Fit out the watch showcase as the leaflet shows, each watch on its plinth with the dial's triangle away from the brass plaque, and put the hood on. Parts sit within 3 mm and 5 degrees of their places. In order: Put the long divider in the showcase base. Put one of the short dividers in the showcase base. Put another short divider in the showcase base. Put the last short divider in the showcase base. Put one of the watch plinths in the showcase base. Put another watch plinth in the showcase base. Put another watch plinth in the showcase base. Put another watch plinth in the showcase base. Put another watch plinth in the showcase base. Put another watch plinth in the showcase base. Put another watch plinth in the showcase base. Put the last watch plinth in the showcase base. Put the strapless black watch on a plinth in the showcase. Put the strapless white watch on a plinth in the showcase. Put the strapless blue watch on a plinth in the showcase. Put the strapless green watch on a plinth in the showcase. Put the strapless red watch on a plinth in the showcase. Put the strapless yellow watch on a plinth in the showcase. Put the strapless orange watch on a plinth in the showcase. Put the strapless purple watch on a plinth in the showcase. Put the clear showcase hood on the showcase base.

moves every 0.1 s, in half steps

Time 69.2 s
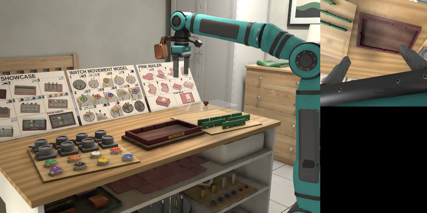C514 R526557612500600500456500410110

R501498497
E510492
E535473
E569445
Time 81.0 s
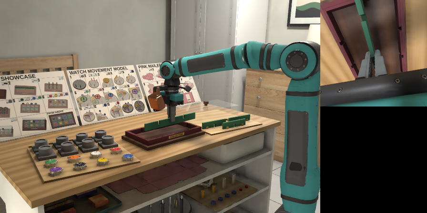C514 R516608608501600501562500422007

R456508462499498502500
R477508481
hold
hold
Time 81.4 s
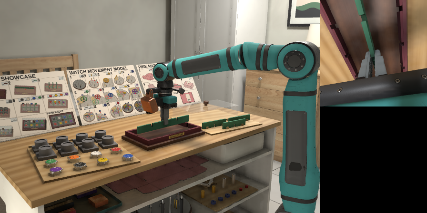C514 R508610602500600500563500422007

R501500498
hold
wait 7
R503500500
R502502501500498500500
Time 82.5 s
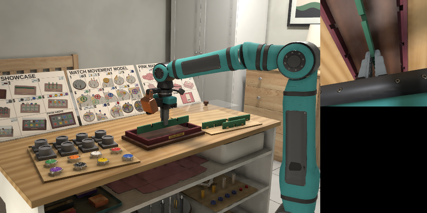C514 R508611602500600500563500422007

R500508500
R501510498
R501510498
R501506498
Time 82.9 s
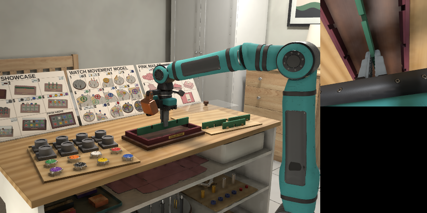C514 R508612602500600500564500423007

R501504498
hold
hold
hold
R501504498
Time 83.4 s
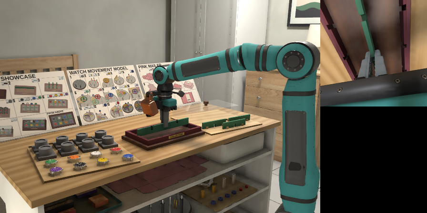C514 R508613602500600500564500423007

R501514498
R501522498
R501524498
R501516498
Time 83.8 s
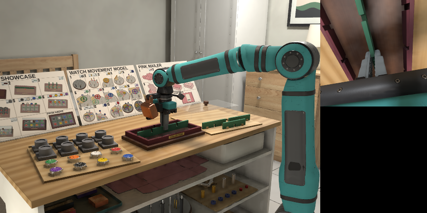C514 R508617602500600500564500423007

hold
hold
hold
R501498498500500500514
R501498498500500500513
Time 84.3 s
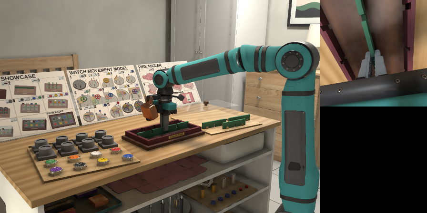C514 R508617602500600500564500423011

hold
hold
R501496498
R501488498
R501476498
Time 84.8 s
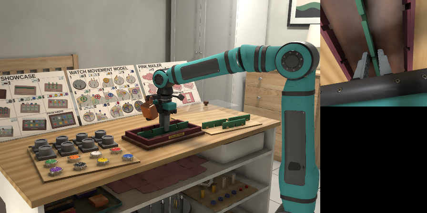C514 R508617602500600500564500423020

R503460500
R507452501502502501500
R519460508
R539474519500504500500
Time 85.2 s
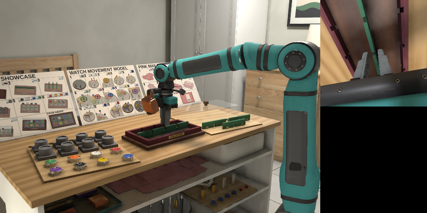C514 R509610603500600500563501422020

R571490537500504500500
R599496552500506500500
R624496565500508500500
R637496572500510500500
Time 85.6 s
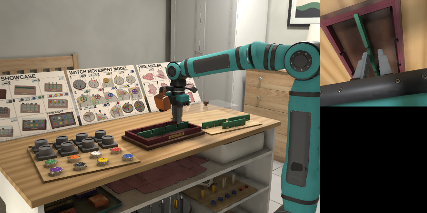C514 R525610611499600500560500420020

R643498576501510498500
R646498576501510498500
R647498576501510498500
R644500574501510498500
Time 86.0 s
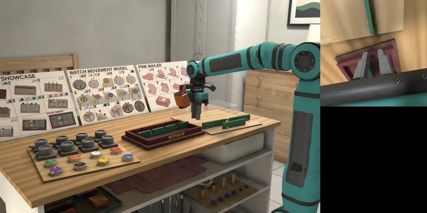C514 R548610624499600499556500417020

R628504568501508498500
R607510556501508498500
R575512539
R547512523
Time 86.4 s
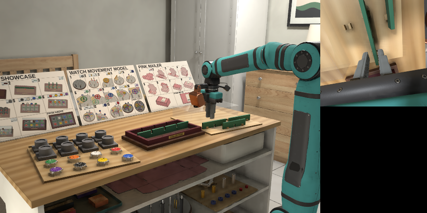C514 R565612633499600499552500415020

hold
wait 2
R501498498
hold
hold
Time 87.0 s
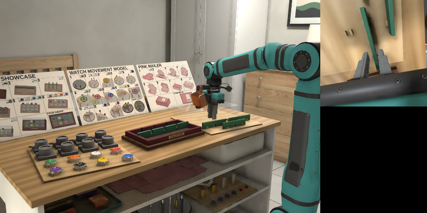C514 R566612634500600500552500415020

hold
R501498498
R501506498
R501516498
R501530498
R501538498
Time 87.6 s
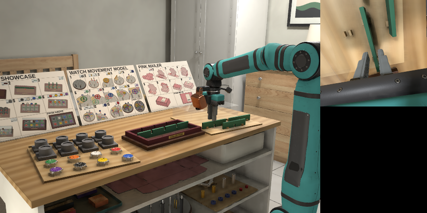C514 R566614634500600500552500415020

R501534498
R502524497
R500512496
hold
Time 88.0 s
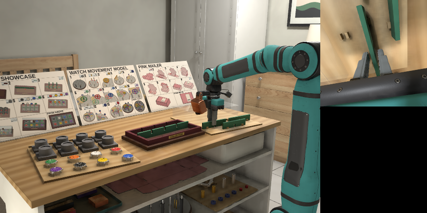C514 R566620634500600500552500415020

hold
R501498498
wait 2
R501498498502500501480
hold
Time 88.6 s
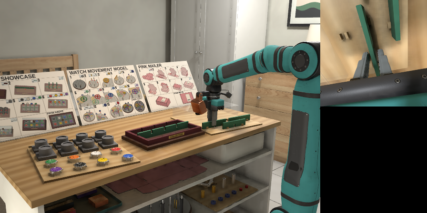C514 R566620634500600500552500415015

hold
hold
R501492498
R501482498
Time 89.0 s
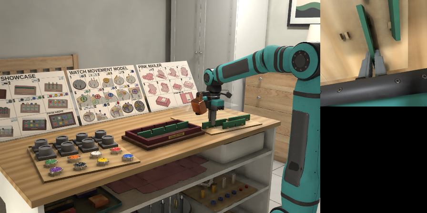C514 R566620634499600500552501415007

R499462497
R498434496500502500500
R487422490500508500500
R470428480500516500500
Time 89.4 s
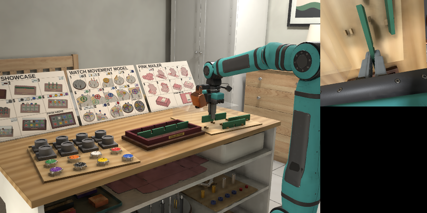C514 R565610633499600500550501413007

R443450466500532500500
R413474451500548500500
R387488439500560500500
R371496429500568500500
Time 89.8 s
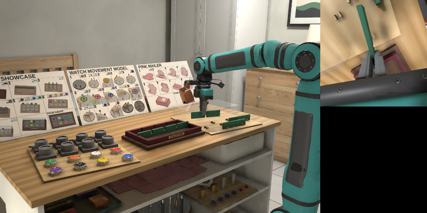C514 R551606626500600501526501403007

R365498424499574502500
R361498422500576502500
R359498421500576502500
R359498423500576502500
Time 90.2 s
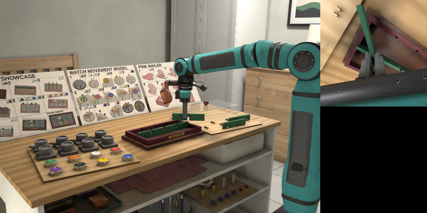C514 R529606614501600501483501401007

R358500424500576502500
R360498423500578502500
R364498424499576503500
R368498427499572503500
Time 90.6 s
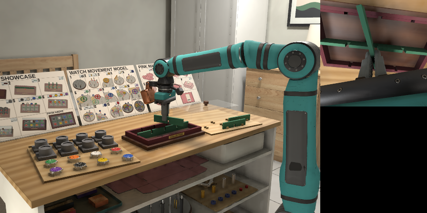C514 R509606603501600501448501415007

R387502438499562503500
R412508451500548503500
R442512466499532501500
R470510482499518501500
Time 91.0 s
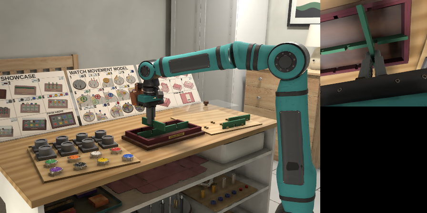C514 R492607594500600500424501435007

R487506491
hold
hold
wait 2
R501500498
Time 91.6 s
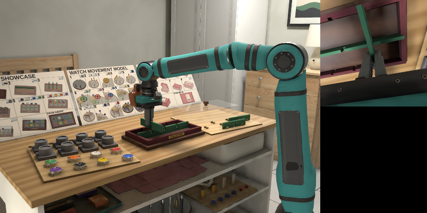C514 R491608594500600500423500437007

R501504498
R501508498
R501514498
R501516498
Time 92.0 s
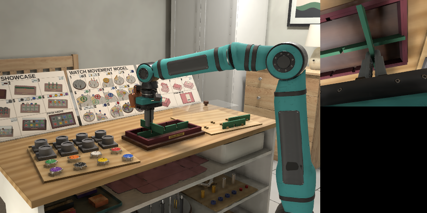C514 R491610594500600500423500437007

R501516498
R501514498
R503510500
hold
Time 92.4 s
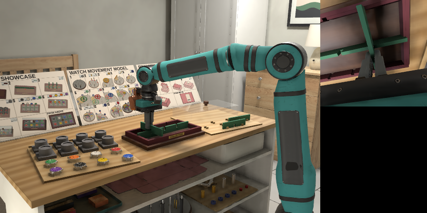C514 R491613594500600500423500437007

hold
R501498498
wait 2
R501508498
R501516498
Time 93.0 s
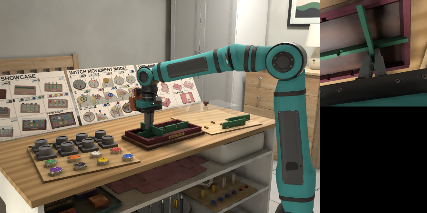C514 R491614593500600500423500437007

R501524498
R501524498
R503518500
hold
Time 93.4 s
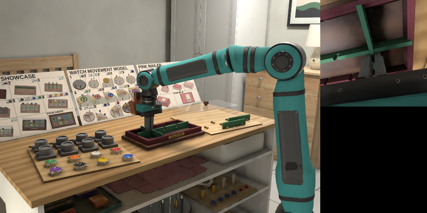C514 R491618594500600500423500437007

hold
R501498498
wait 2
R501498498500500500514
R501498498500500500513
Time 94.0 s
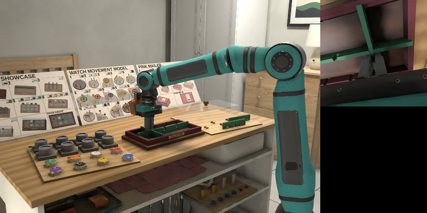C514 R491618594500600500423500437019

hold
hold
R503492500
R503482500
R503466500
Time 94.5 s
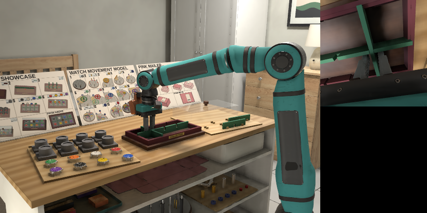C514 R491617594500600500423500437020

R503452500
R513454503500496500500
R528466510500488500500
R559484523500476500500
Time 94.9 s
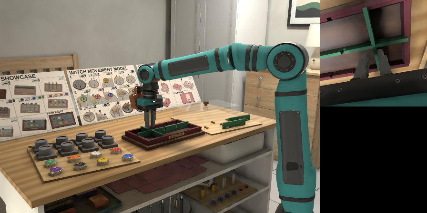C514 R492611594500600500423500436020

R591492535500462500500
R621496548500452500500
R641496555500444500500
R650498559502440499500
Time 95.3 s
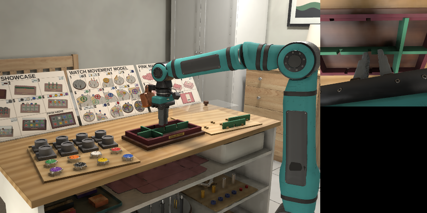C514 R506610600500600500438500421020

R655498561502438499500
R655498561502438499500
R656498560502436499500
R656498561502436499500
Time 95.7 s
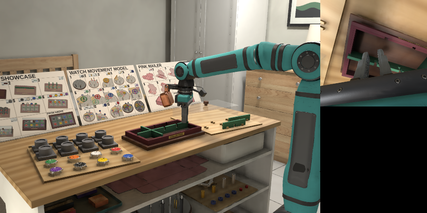C514 R534610611499600500473500404020

R656496560502436499500
R657498561502438498500
R658498560502438498500
R656500562500438498500
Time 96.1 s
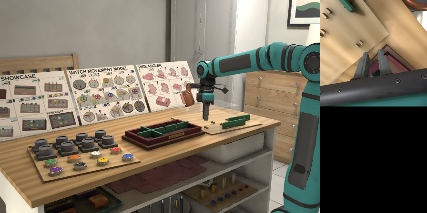C514 R559610621499600500509500400020

R655498562500438498500
R644500556500442498500
R628506549502448499500
R597512537503460497500
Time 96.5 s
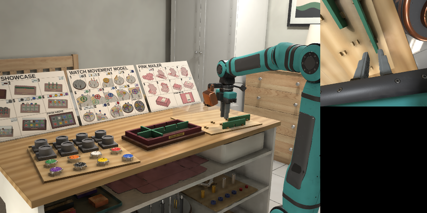C514 R583610631499600500541500409020

R566512525502474496500
R536510514
R516504504
hold
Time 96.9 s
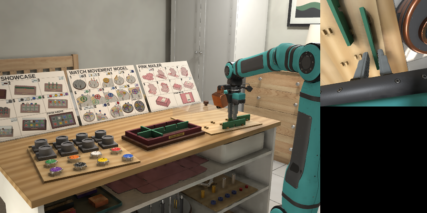C514 R591612634500600500551500414020

hold
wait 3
R499498497500498500500
R499506497
R499516497
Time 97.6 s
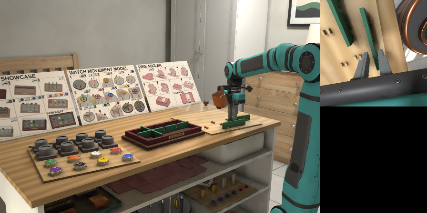C514 R591613634500600500552500414020

R499530497
R501538498
R501534498
R501524498
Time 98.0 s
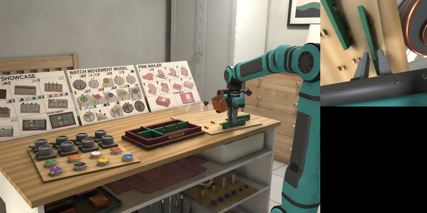C514 R591618634500600500552500415020

hold
hold
hold
hold
R501498498502500501480
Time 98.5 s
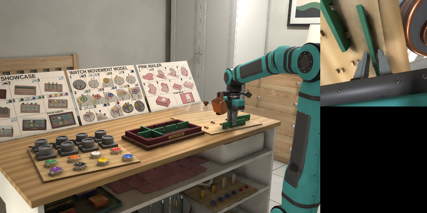C514 R591620634500600500552500415020

hold
hold
hold
R499492497
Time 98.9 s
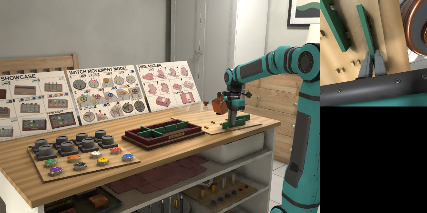C514 R591620634500600501552501415007

R499482497
R499460497
R498434496500502500500
R485422491500508500500
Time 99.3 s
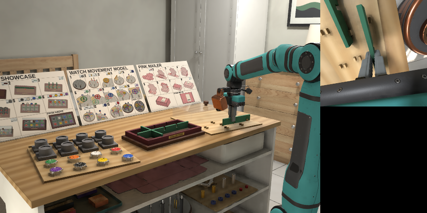C514 R591614634500600501552501414007

R463430484500518500500
R432452474500534500500
R399474464500550500500
R371490454499562502500
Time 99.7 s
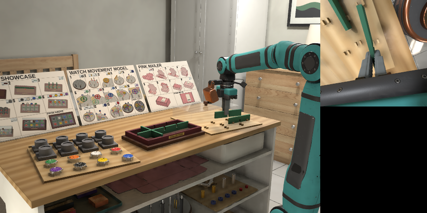C514 R579606630501600501533500406007

R355496448499568502500
R347498446499572502500
R344498445500574502500
R342498445500576502500
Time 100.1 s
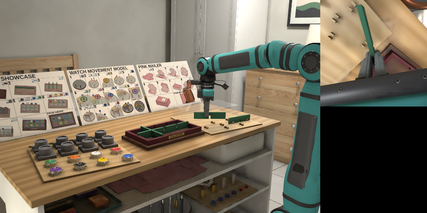C514 R554606622501600500494501400007

R343500446500576502500
R344498444500574502500
R343498444500574502500
R346498446501574502500
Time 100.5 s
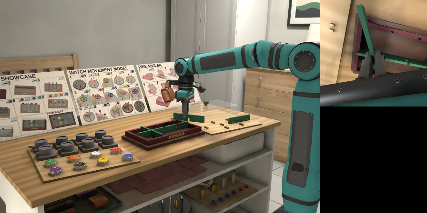C514 R529606613501600501453501412007

R352498448501572502500
R370502455499562503500
R398508464500548503500
R432510475500532503500
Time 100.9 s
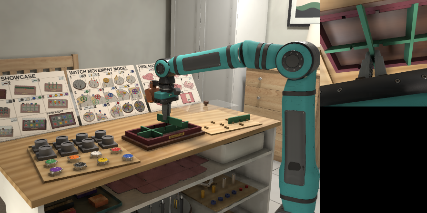C514 R510606607501600501428501430007

R463510486500520503500
R485506492
R495502496
R500500497500500500500
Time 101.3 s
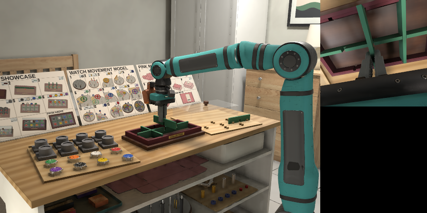C514 R505608605500600500422500437007

hold
hold
R501500498498500499500
R501504498
R500510500
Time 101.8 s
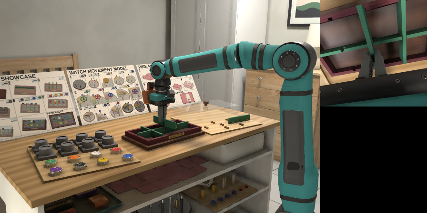C514 R505608605500600500423500437007

R500514500
R501516498
R501518498
R501514498
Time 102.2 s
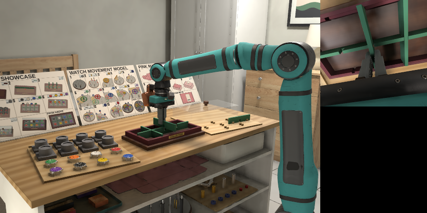C514 R505611605501600500423500437007

R501510498
R501504498
hold
hold
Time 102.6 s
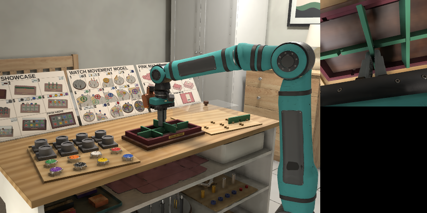C514 R505613605501600500423500437007

R501498498
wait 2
R501506498
R501516498
R501524498
R501524498
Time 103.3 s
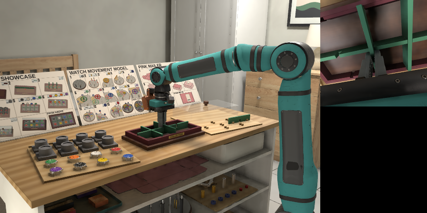C514 R505616605501600500423500437007

R501516498
R501508498
hold
hold
hold
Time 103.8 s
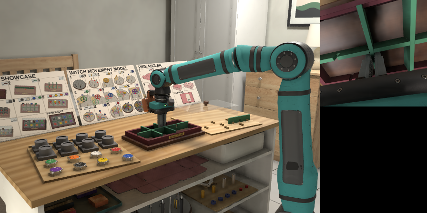C514 R505617605500600500423500437007

R501498498500500500515
R501498498500500500513
hold
hold
R501496498
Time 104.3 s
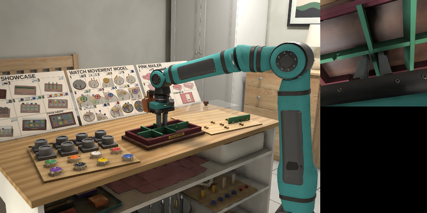C514 R505618605501600500423500437020

R501486498
R503474500502500501500
R503460500
R507452501502498501500
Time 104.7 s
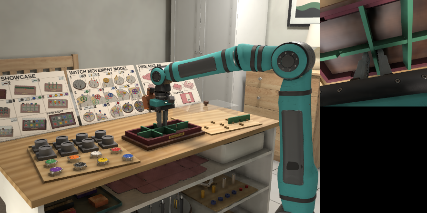C514 R505614605500600500423500437020

R521460509500492500500
R542474519500482500500
R576490537500468500500
R605496553500456500500
